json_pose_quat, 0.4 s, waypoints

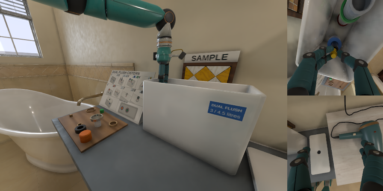R 457 -247 1115, 58 -1 -81, -2 -100 0, 126, tips 0 -75 146, 12 74 147, -12 74 147. L 526 310 1000, 1 0 -100, -89 -45 -1, 6, tips 0 12 146, 12 -11 146, -12 -11 147. Base. Head 46 17. Camera 173 67 1079, 67 68 -30, 72 -70 0
{"right": {"position": [0.457, -0.247, 1.115], "rotation": [0.002, 0.952, -0.009, 0.306], "gripper": 0.126, "thumb": [0.000, -0.075, 0.146], "index": [0.012, 0.074, 0.147], "middle": [-0.012, 0.074, 0.147]}, "left": {"position": [0.526, 0.310, 1.000], "rotation": [0.002, -0.853, 0.522, -0.006], "gripper": 0.006, "thumb": [0.000, 0.012, 0.146], "index": [0.012, -0.011, 0.146], "middle": [-0.012, -0.011, 0.147]}, "base": [0.000, 0.000, 0.000], "head": [0.797, 0.300]}

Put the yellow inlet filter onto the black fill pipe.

{"right": {"position": [0.457, -0.246, 1.115], "rotation": [0.001, 0.952, -0.005, 0.306]}, "left": {"position": [0.526, 0.310, 0.985], "rotation": [0.002, -0.852, 0.524, -0.006], "gripper": 0.005, "thumb": [0.000, 0.012, 0.145], "middle": [-0.012, -0.011, 0.146]}, "head": [0.795, 0.300]}
